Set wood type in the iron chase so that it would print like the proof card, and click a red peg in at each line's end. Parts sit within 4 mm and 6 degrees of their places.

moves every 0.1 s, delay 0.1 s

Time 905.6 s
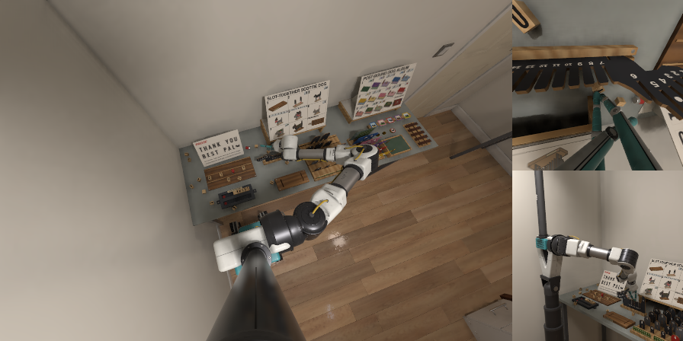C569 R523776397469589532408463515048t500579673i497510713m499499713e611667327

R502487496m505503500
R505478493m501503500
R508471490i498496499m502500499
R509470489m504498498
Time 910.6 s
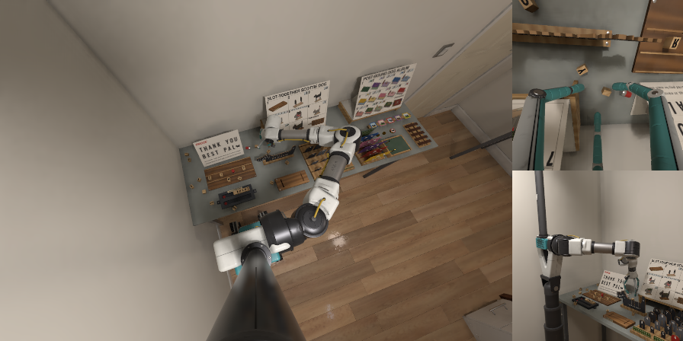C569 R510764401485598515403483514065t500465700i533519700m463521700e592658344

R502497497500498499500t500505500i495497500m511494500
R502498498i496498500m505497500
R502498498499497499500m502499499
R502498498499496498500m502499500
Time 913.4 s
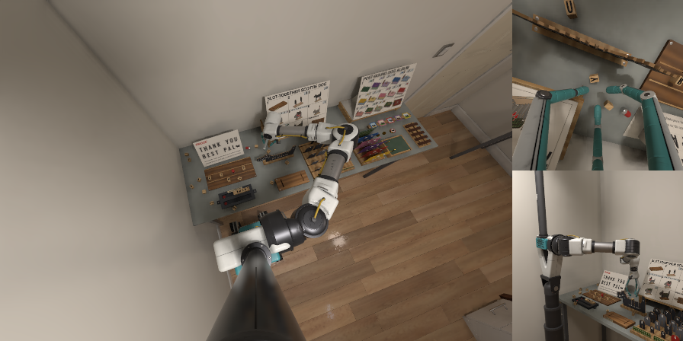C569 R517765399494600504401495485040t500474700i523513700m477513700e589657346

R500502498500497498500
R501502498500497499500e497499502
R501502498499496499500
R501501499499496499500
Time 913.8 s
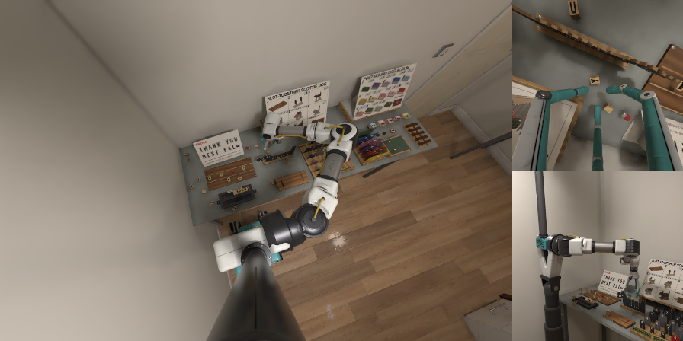C569 R517766398496600504402497482040t500474700i523513700m477513700e588657346

R501503498499495498500
R502505498498494498500
R503512497498492497500
R503521497498493498500
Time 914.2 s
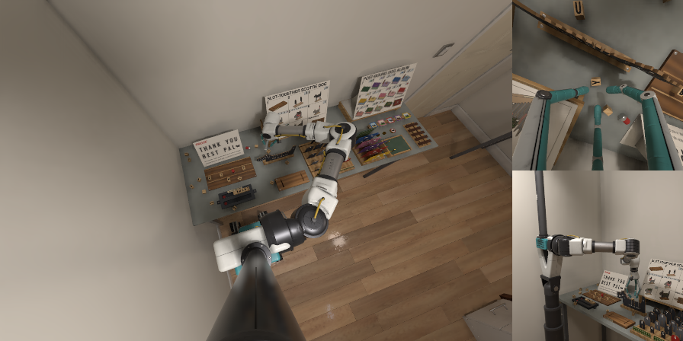C569 R518767398497600502403498476040t500474700i523513700m477513700e587656347

R502524498499494498500
R501517498499497499500
R500507499
hold
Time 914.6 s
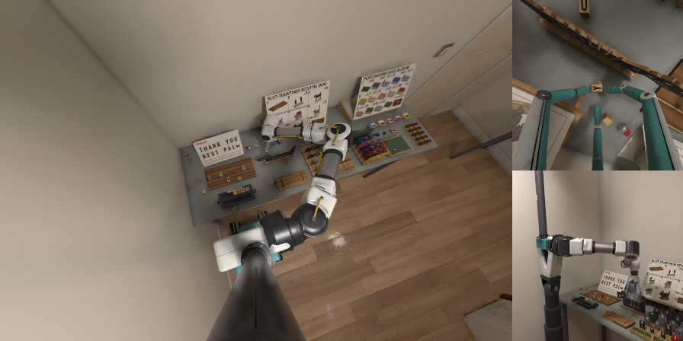C569 R519774398499600500405499470040t500474700i523513700m477513700e585659348

hold
hold
R499505499
R498511500
R498515500
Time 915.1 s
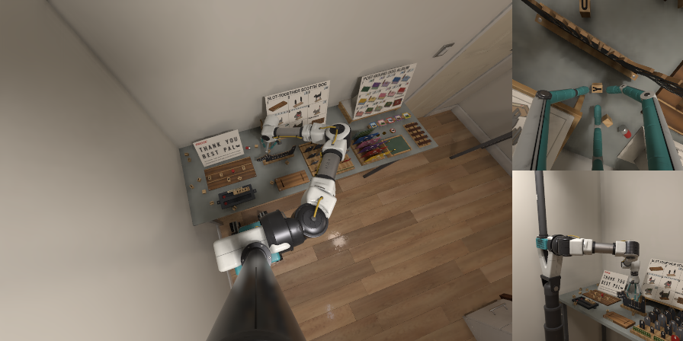C569 R519775398499600499405499470040t500474700i523513700m477513700e584660348

R499515500t500503500i497498500m503498500
R499512499t500509500i493496500m508495500
R500509499t500502499i498499499m502499499
Rt500506499i493496498m508496498
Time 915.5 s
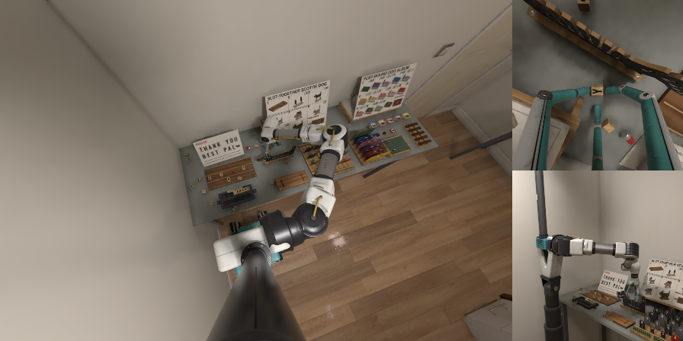C569 R519780398500600499405499470033t500477700i520511700m480512700e583663349

Rt500506498i492495497m507496497
Ri492495499
R499499498
Ri496494499m501499500
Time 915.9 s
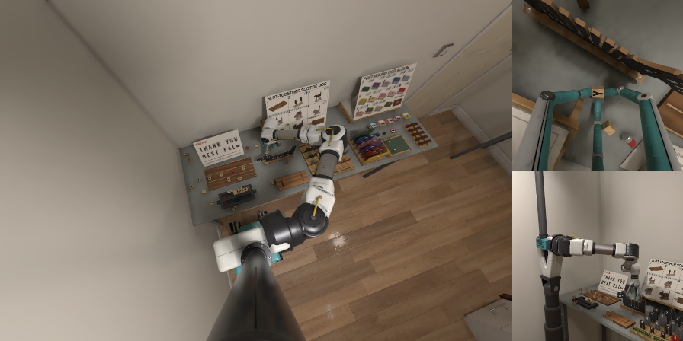C569 R519782398500600499405499470021t500481699i515511698m489507697e582663349

hold
hold
R498484499e502491500
R496468498e505482499
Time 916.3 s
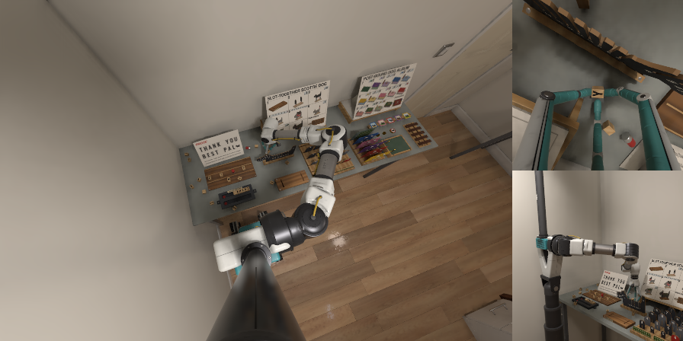C569 R519782398500600499405499470020t500481699i514511699m490506697e582664349

R488448499501499500500
R478437497500498500500i497493498
R464439492500496500500
R453449484500494499500e482479509
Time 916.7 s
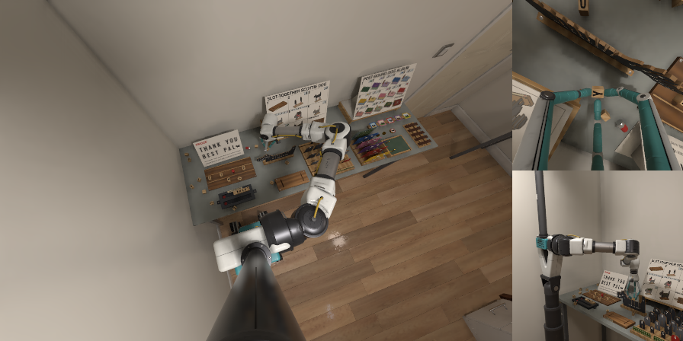C569 R516769398499600500405499469020t500481699i515511699m490506697e583657349

R444465470500490499500
R440477457500486499500e472488511
R439487445499483500500e470492511
R442493437499481500500
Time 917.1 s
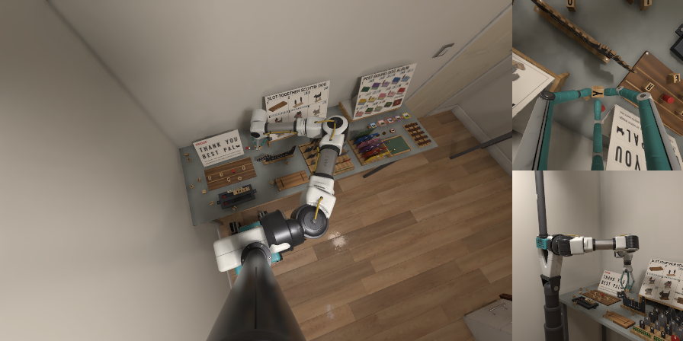C569 R500756391500600500408500460020t500481699i516510699m490506697e577651352

R445496433499478500500
R449498430500477500500
R452499428500475501500
R455500425500474501500e465503508
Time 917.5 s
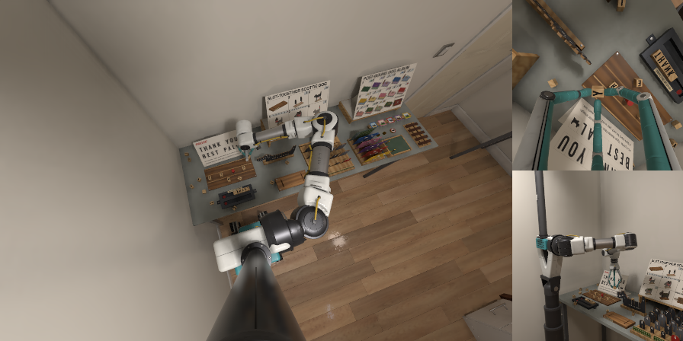C569 R482754371500600500420500440020t500481699i516510699m490506697e566650355

R457502424500472501500e460501507
R460504422500471500500e455504507
R463510421499471500500
R467515422499471500500
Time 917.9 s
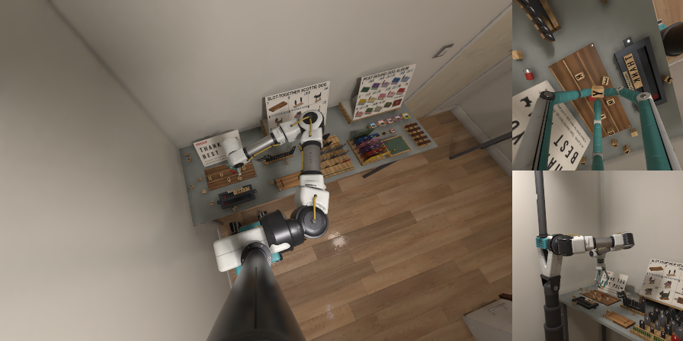C569 R468755347500600500442500419020t500481699i516510699m490506697e553651358

R472524427499472500500
R478533435500475500500
R485539452500482501500e465529496
R491539469500488501500
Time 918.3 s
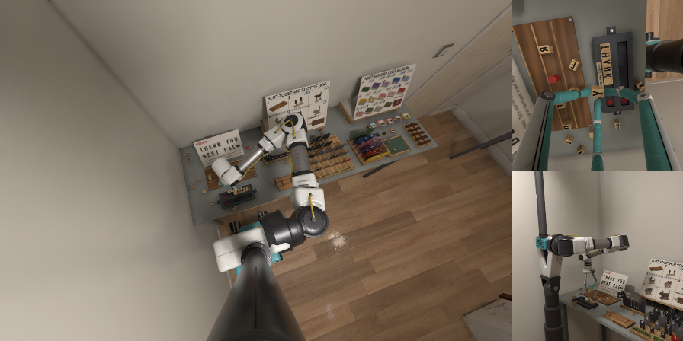C569 R459762324500600500469500405020t500481699i516510699m490506697e537657358

R495528485
hold
hold
hold
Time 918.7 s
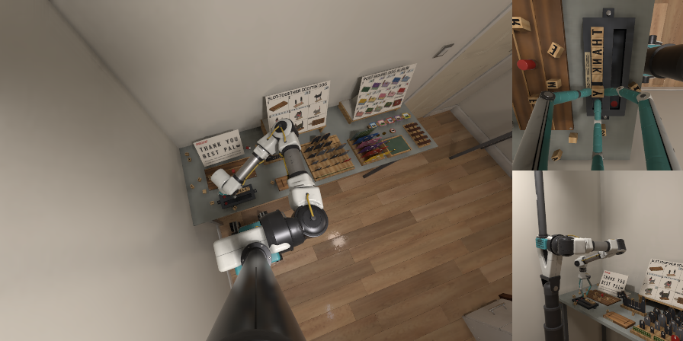C569 R457772316500600500480500402020t500481699i516510699m490506697e531664357

hold
R499504499
R499508500
R499511500
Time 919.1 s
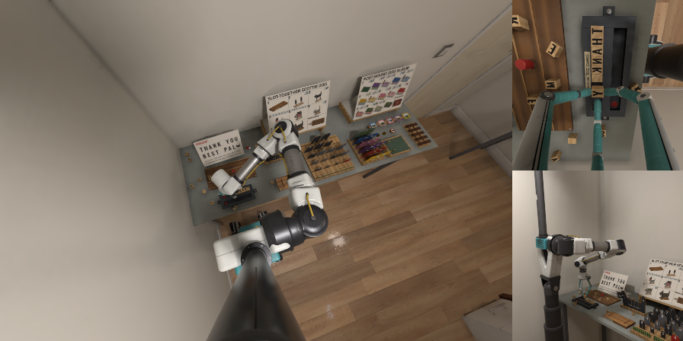C569 R457773316500600500480500402020t500481699i516510699m490506697e531665357

R499510499500499500500
R500509498
R500508498
R501508499
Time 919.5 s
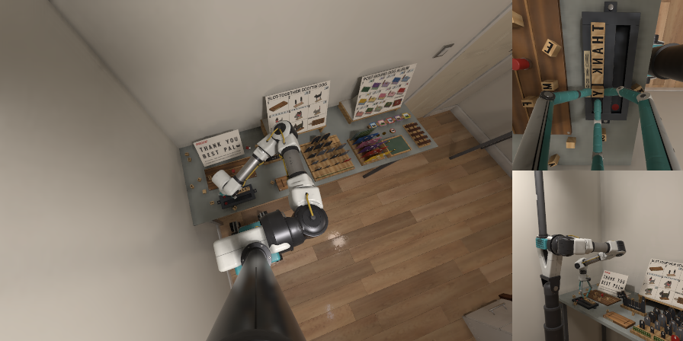C569 R457777316500600500480500402020t500481699i516510699m490506697e530667357

R502507500
R503505501
R504503501
hold
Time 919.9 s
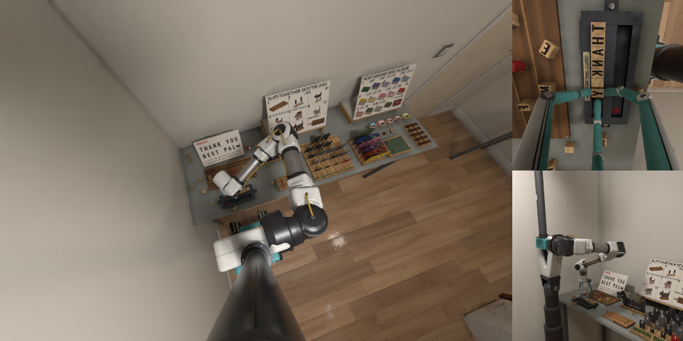C569 R457779317500600500480500402020t500481699i516510699m490506697e531669357

hold
hold
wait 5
Rt500502500i498496499
R499498498t500499500i500500501
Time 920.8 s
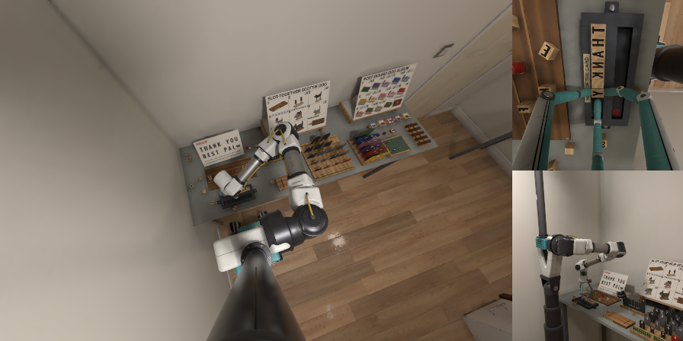C569 R458779317500600500480500402020t500481699i516510699m490506697e531669357

Ri501501500m499501500
R499496498t500499500i502501500m498501500
R499489499t500498500i502501499m497502500
R497481500t500497500i503501500m497502500
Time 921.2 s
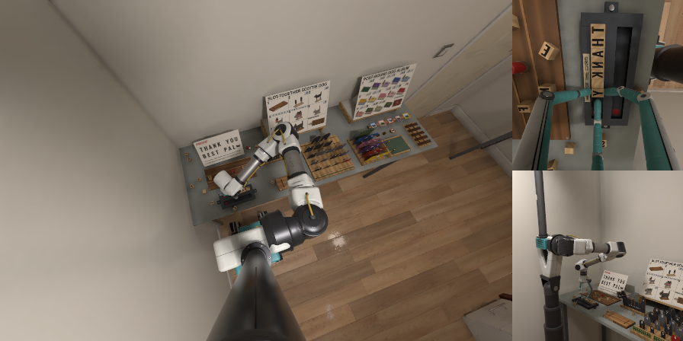C569 R458779317500600500480500402023t500480699i517511700m489506697e531669357

R486477501500501500500t500495500i504502500m492504501
R472478502500502500500i504501500m492505502
R451484502500503500500i503501500m493504502
R435489503500503499500
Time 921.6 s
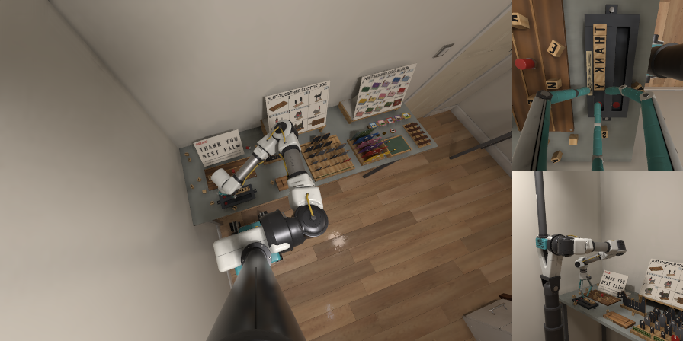C569 R456774317499600500480500402032t500476699i520513699m483510698e529665357

R424494504500503500500
R421497504500504500500t500499500m499501500e438504480
R422501504500504500500
R426505503500504500500
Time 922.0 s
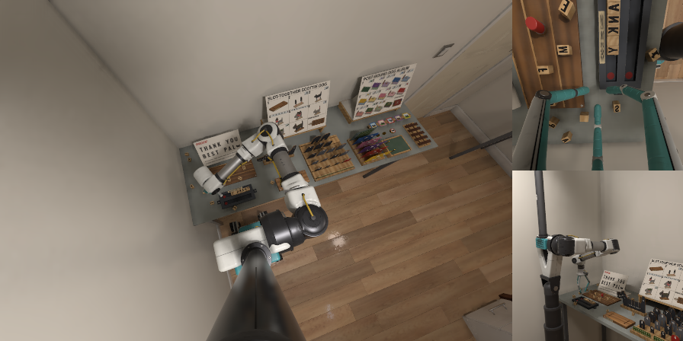C569 R433771319500600499476499403039t500474699i522513699m478513699e512666353

R441510502m499500500
R458514501501502501500
R477512501
hold
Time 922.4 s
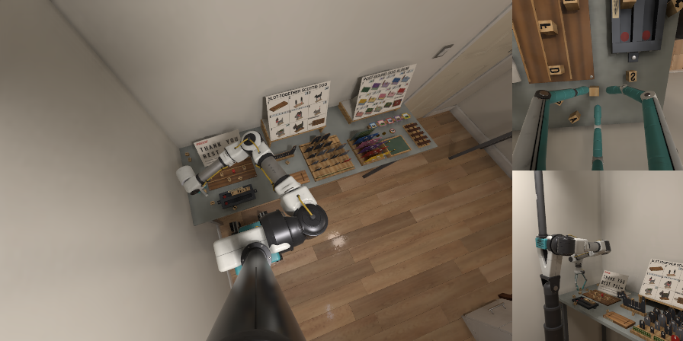C569 R415773320501600499473499404040t500473699i522513699m477513699e496670345

hold
hold
hold
R499506499
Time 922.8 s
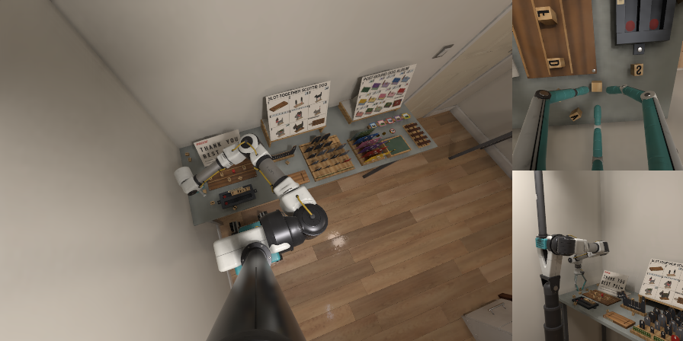C569 R410776321500600500472500404040t500473699i522513699m477513699e494671343

R499512499
R499516499
R499516500t500502500i498499500m502499500
R499513499t500507500i493496500m507496500
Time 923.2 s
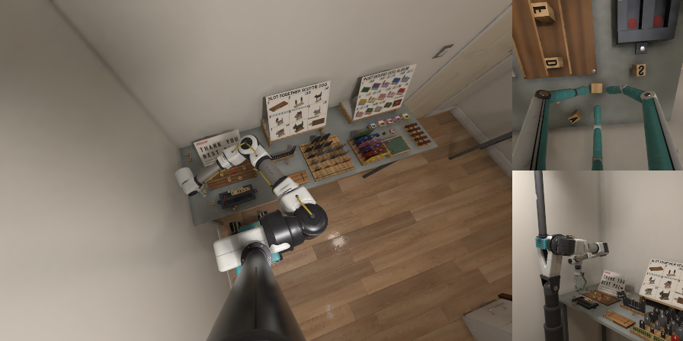C569 R410779321500600500472500404040t500473699i522513699m477513699e494673343

R499510499t500511500i490494500m510495500
Rt500501500i498499500m502499500
R500502499t500504499i494496498m506497498
Ri495495497
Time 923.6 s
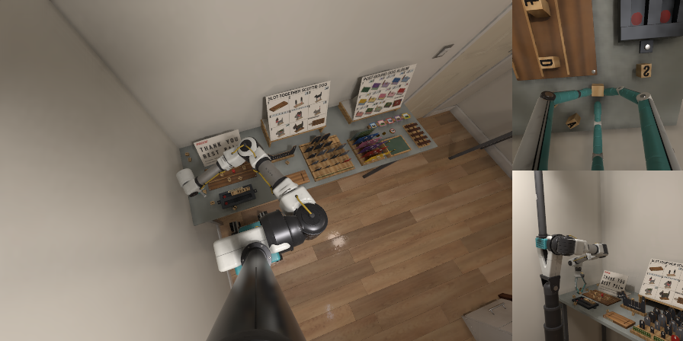C569 R410782321500600500472500404025t500480700i516511700m485509699e493676342

Rt500506499i494495498
Rm503498500
Rt500505499
Rm501499500
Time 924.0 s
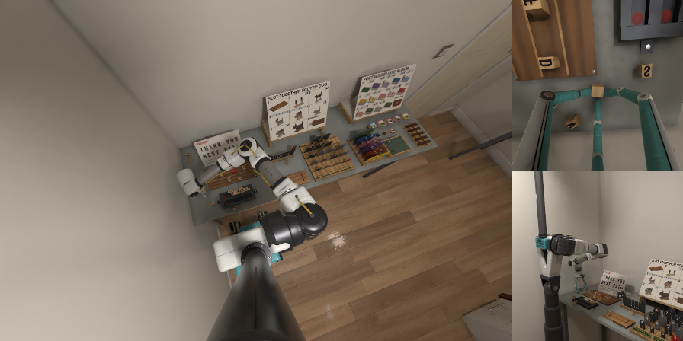C569 R410783321500600500472500404021t500481699i514511699m489507697e493676342

hold
R500493499500501500500
R500482499500502500500e501488504
R500470499500511500500e502483506
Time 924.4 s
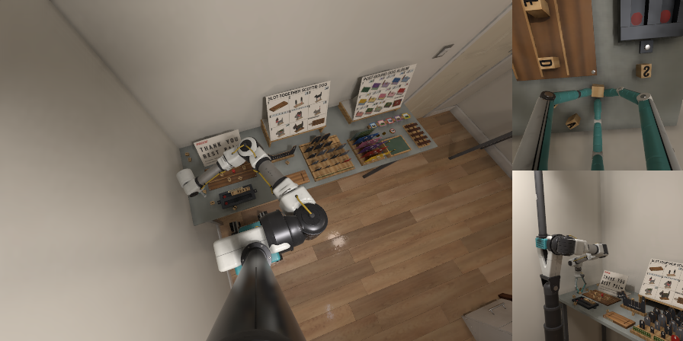C569 R410782321500600500472500404020t500481699i514511699m490506697e493676342

R499463499500524500500e504480507
R500464498500537500500i496493499e504486506
R501470498500546499500e505489505
R501478496500550499500e504495503
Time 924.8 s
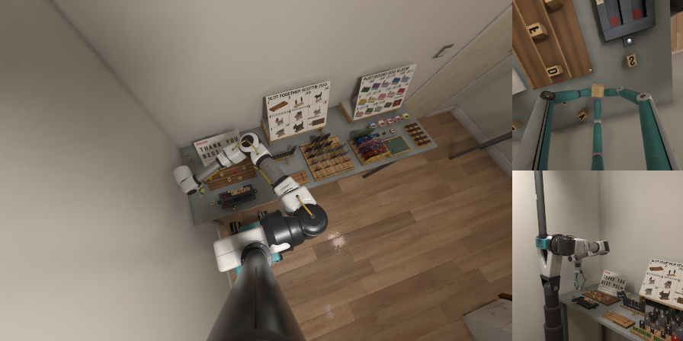C569 R410771321499600500447500415020t500481699i515511699m490506697e494670344

R501485495500552500500e503499502
R501491493500552500500e503503501
R502496493499552500500e503506501
R502498492499552500500
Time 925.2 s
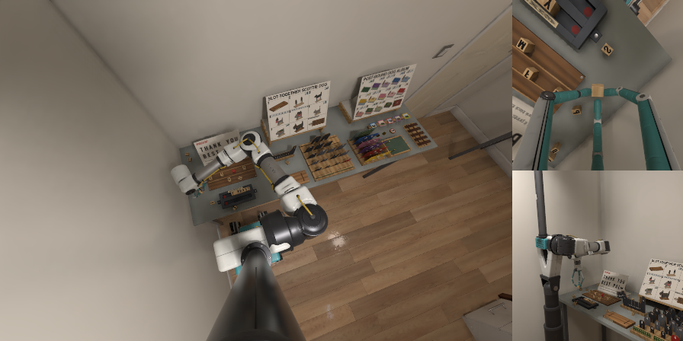C569 R411766320500600500410500457020t500481699i515510700m490506697e496669345

R502500492499552499500
R502502492500552499500
R502506493500552499500
R502512494500551500500
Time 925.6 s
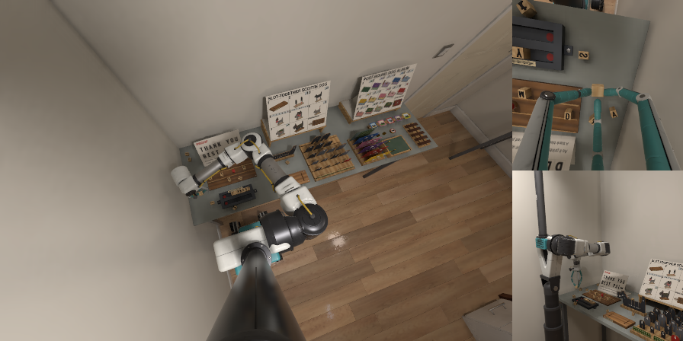C569 R411767317500600499401500514020t500481699i515510700m490506697e496672345

R501520496500549500500e503520496
R501527497500542500500
R500533498500533500500
R500532498501521500500
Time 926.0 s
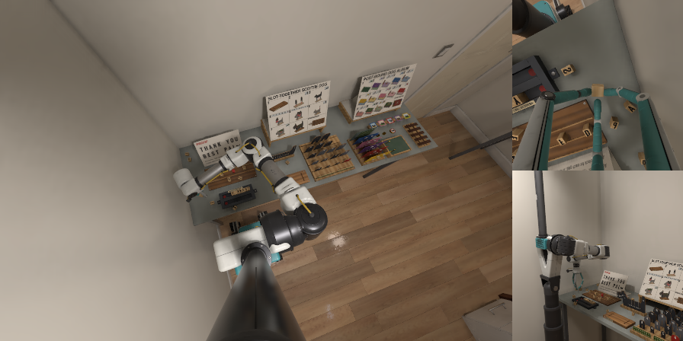C569 R412772317500600499418500557020t500481699i515510700m490506697e497678344

R500525498501512500500
R499516498
R499509499
R499506499
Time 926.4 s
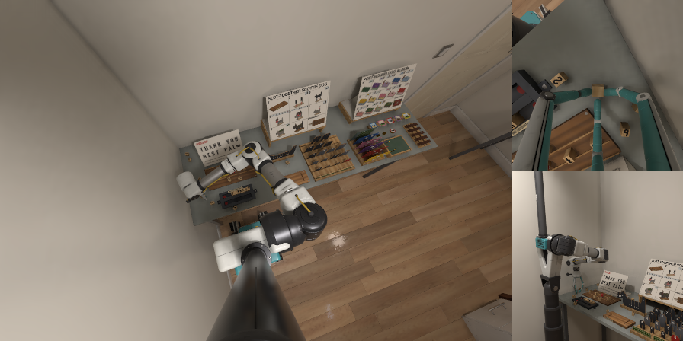C569 R412781316500600500431500572020t500481699i515510700m490506697e497684341

R500503499
hold
hold
R500499499t500503499i497495498
R500499500t500501500i499498500
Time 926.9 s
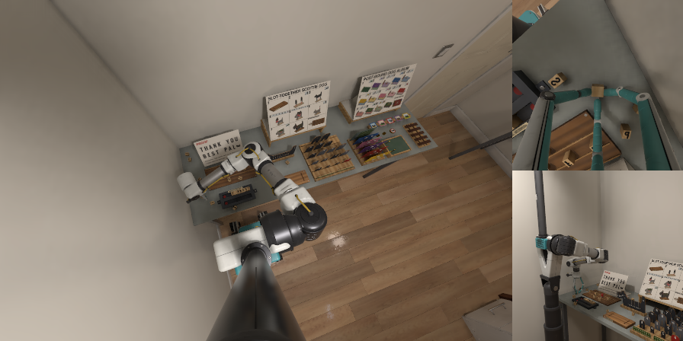C569 R412782316500600500431500572020t500481699i515510699m490506697e497685341

R500498500t500499500i501500500
R500497500t500499500i501501500m499501500
R500491499499499500500t500498500i502501500m498501500
R500485498498497501500t500498500i502501500m497502500
R500484500492489503500t500494500i506503500m492504501
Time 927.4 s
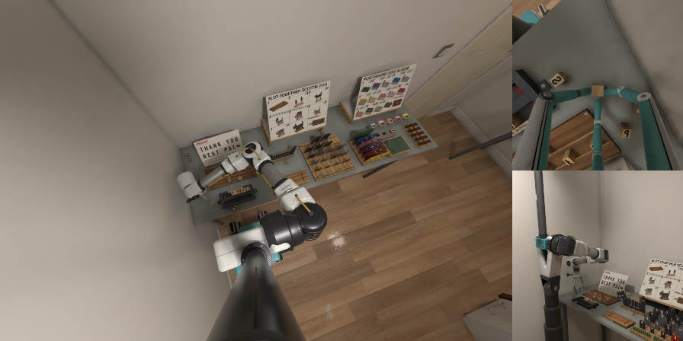C569 R412781317500600499431500572024t500479699i517512700m489506697e497684341

R500487502486479506500t500495500i506502500m491505501
R502493506479469511500t500497500m492505502e527502513
R502496508475463515500m495503501e530509511
R503499511474460520500
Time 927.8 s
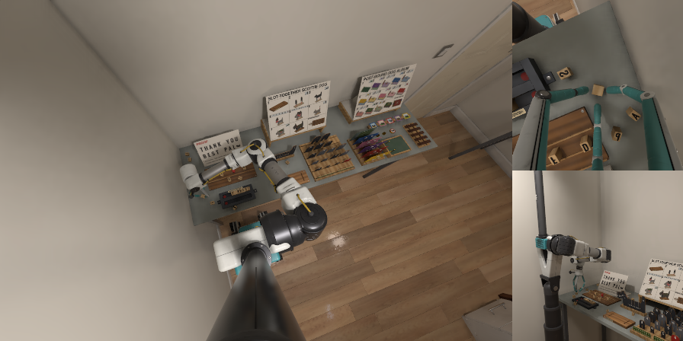C569 R412778316496599487418504558038t500474699i523514700m480511699e502684345

R503500511473459524500
R503501512474460528500
R502502510476463530500
R501503507480470529500
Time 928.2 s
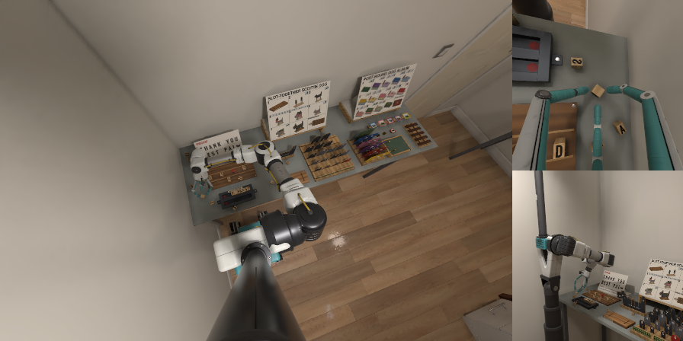C569 R412777318486586450401490512040t500474699i523514700m478513699e511690345

R501504503484477524500
R500503500490486516500
R500502498495492509500
R499500498
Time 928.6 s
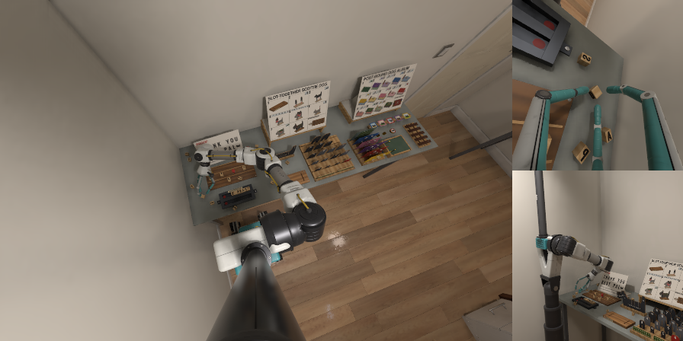C569 R412777318480571432406466492040t500474699i523514700m478513699e511698341

hold
hold
hold
R500503496501502499500
R501507492501504499500
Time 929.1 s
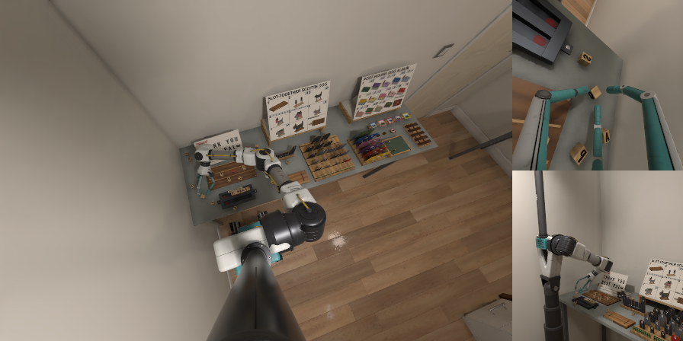C569 R412777318480570432407464490040t500474699i523514700m478513699e511699341

R500510489
R499510488t500502500i497498499m502499500
R497508489t500505500i495497499m504498500
R497506491i496497500
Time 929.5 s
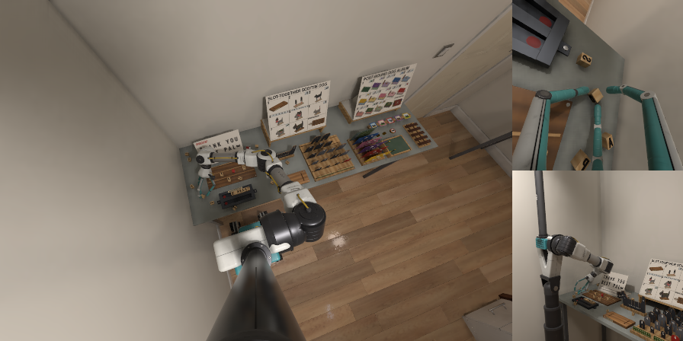C569 R412780315478571433407465493037t500475699i522513699m479512699e512701340

R498504494t500505500i497498500m504498500
R499503497t500505500i497498500m504498500
Ri496498500m504498500
Rt500499500i496498500m499500500
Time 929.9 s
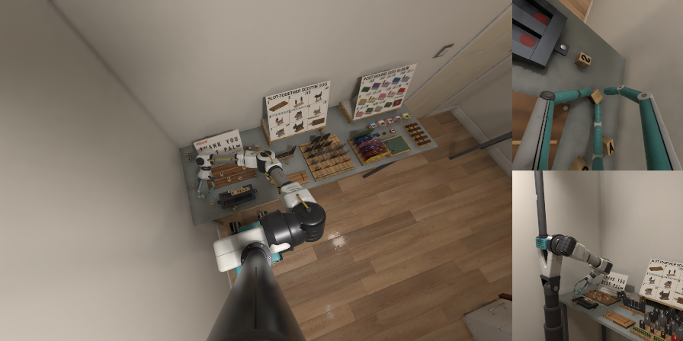C569 R411782314478571433407465493027t500481700i517510699m483511699e512702339

Ri496498500
Rt500499500i496498500
Ri496498500
Ri496498500
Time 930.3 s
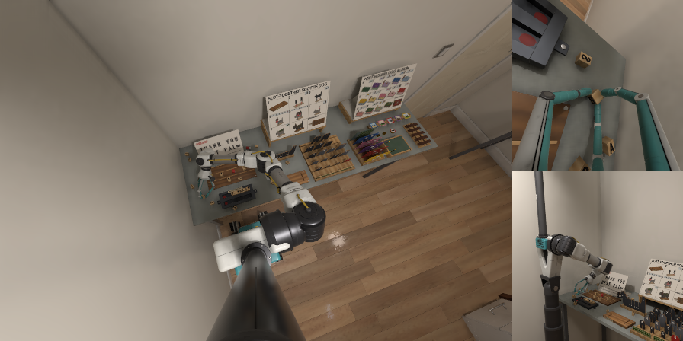C569 R411782314478571433407465493025t500479700i512507699m482511699e512702339

Ri496498500
Ri496498500
Ri496497500
Rt500503499i498498499m503498499
Rt500505499i496497498m505497499
hold
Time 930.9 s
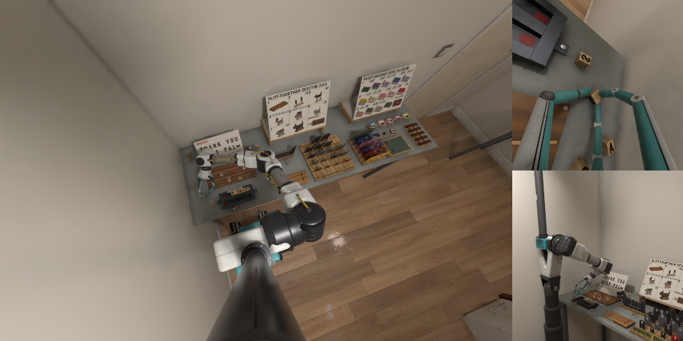C569 R411782314478571433407465493021t500480700i508505700m482511699e512702339

Rm505497499
Rt500504499i496498499m505496499
Rm505495498
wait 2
R499498499
R500496499
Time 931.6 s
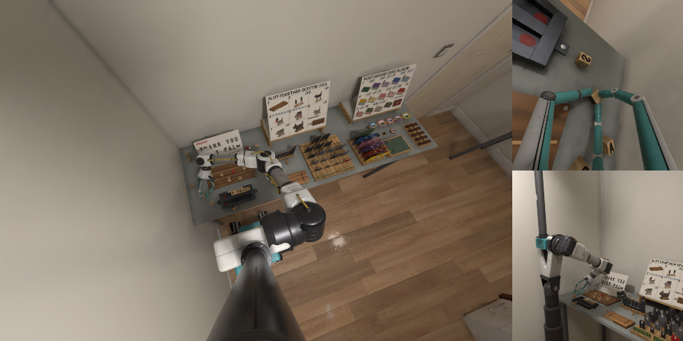C569 R411782314478571433407465493018t500481699i507504699m484510699e512702339

R500493499
R500491499e502494504
R499488498i499500499e503493504
R499487498501500500500e504492505
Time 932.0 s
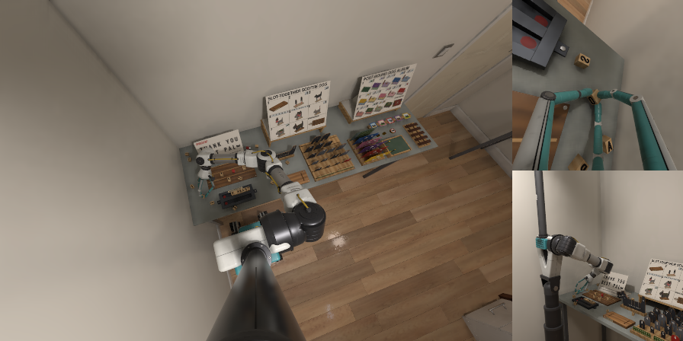C569 R411780314478571433407465493016t500481699i505503698m484510699e513702340

R499487497509497501500e506488509
R499489496519494502500t500505498i500500501m504494498e508482513
R499491492532490503500e504473516
R498493487541486502500
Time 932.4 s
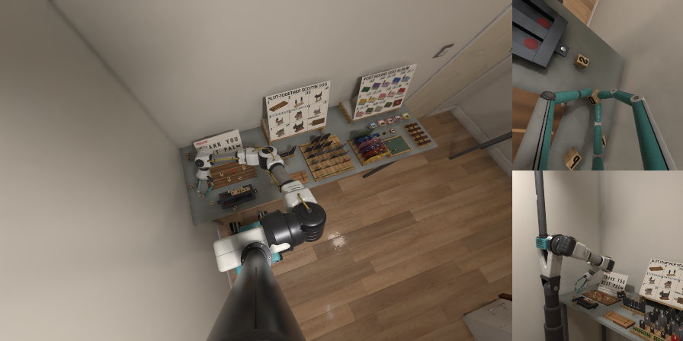C569 R411777314479578441408465486016t500482699i505503698m484510699e514698343

R497494484546483501500
R496496482549481499500t500504499i498498498
R496498482549481496500
R496501484547481494500
